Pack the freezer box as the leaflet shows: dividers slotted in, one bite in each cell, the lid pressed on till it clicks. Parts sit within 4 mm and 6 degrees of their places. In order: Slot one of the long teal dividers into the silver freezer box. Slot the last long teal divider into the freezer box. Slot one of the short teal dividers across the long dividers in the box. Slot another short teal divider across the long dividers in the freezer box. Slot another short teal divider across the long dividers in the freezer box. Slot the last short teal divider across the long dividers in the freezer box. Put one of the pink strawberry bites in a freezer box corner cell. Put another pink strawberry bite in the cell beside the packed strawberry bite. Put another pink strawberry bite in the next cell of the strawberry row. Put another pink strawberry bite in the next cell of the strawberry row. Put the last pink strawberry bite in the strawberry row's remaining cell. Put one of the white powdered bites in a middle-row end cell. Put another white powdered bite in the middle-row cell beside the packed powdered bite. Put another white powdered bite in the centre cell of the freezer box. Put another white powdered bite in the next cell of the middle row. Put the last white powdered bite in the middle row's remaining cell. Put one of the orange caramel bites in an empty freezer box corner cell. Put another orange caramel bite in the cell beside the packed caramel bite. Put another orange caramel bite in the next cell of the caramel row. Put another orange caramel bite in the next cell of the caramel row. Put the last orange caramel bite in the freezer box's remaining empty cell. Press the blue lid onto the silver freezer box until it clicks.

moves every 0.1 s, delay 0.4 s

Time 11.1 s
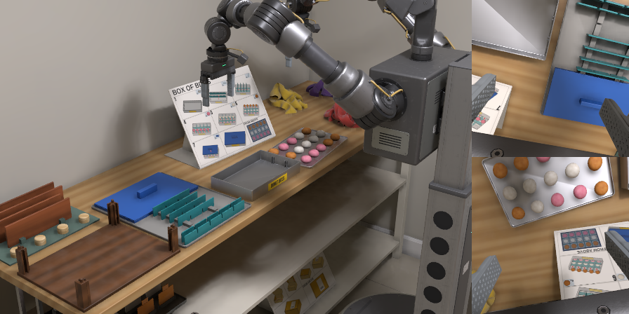C524 R559668836500600500439500421110e623595832 L488668733500600500439500421110e526595682

hold
R500497500 L500497500
R500491500e500491500 L500491500e500491500
R500483500e500482501 L501482500e500482500
R501476500e500476500 L501475500e500476500
R501472500e500475498 L501472500e502475501
R500472500e500475497 L500473500e502475501
R500476500e500477499 L500476500e501477500
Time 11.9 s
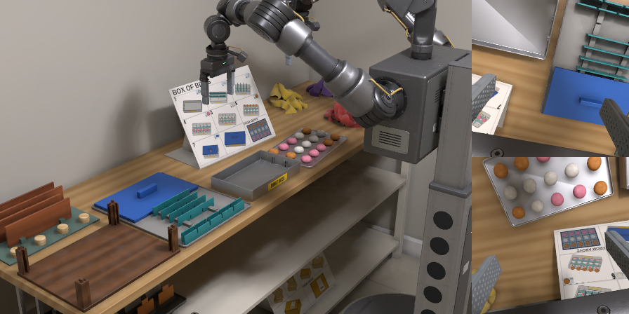C524 R559665836500600500439500421110e623593832 L488665733500600500439500421110e526594682

R500478500e500478500 L500478500e500478500
R500482500e500480502 L500482500e498480499
R500490500e500486504 L500490500e497486498
hold
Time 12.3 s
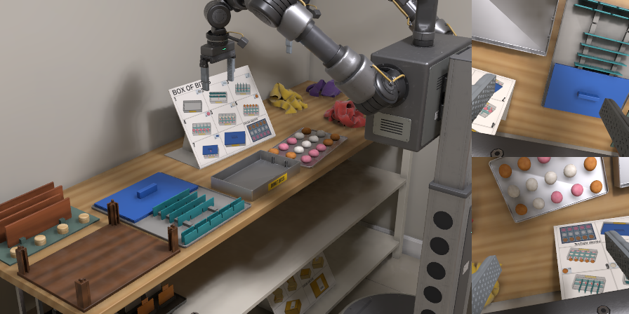C524 R559654836500600500439500421110e623583831 L488654733500600500439500421110e526583682

R500500500 L500500500
hold
hold
hold
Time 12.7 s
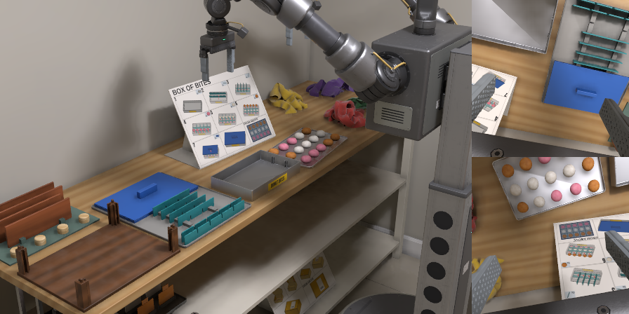C524 R559648836500600500439500421110e623575832 L488648733500600500439500421110e526575682

B500500498
B499500488
B499500472
R502500502 L501499502 B499500462
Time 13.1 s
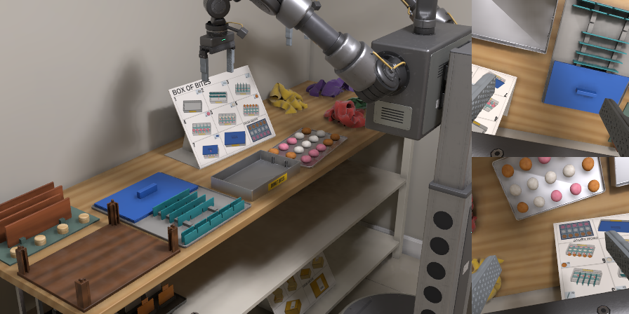C524 R559648836500600500439500421110e623575832 L488649733500600500439500421110e526575682

B499500466
B499500482
R499499498 L500500498 B499500495
B500500499
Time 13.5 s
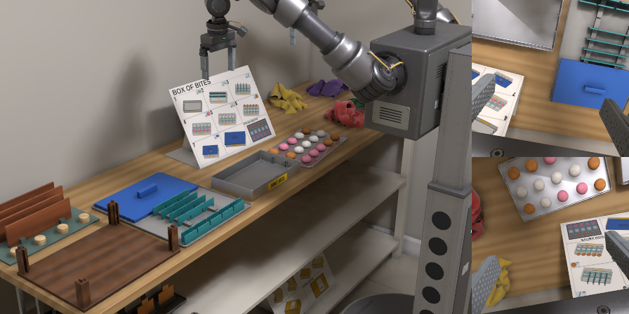C524 R565648840500600500434501424110e627575833 L489649741500600500435500424110e524575687

B500500498
B500500495
R502501503 L502499503 B500500493
B499500491
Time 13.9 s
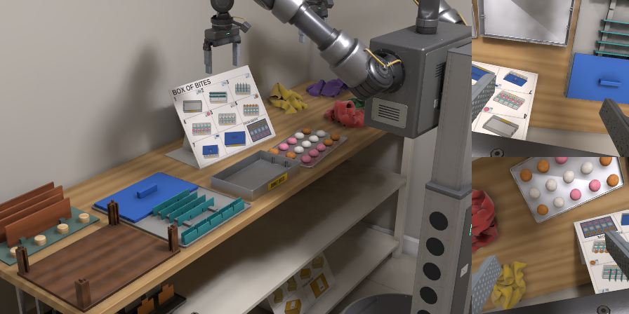C524 R572648845500600500431500428110e635575834 L491648750500600500431500428110e523575695

B499500489
B500500488
B500500488
B499500487
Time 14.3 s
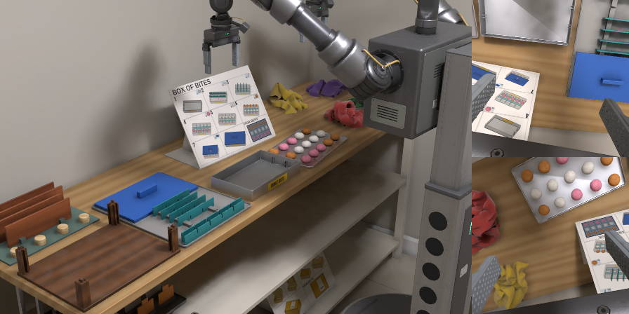C524 R574648846500600500430500429110e636575834 L491648752500600500430500429110e522575697

B499500485
B499500484
B499500484
B499500483
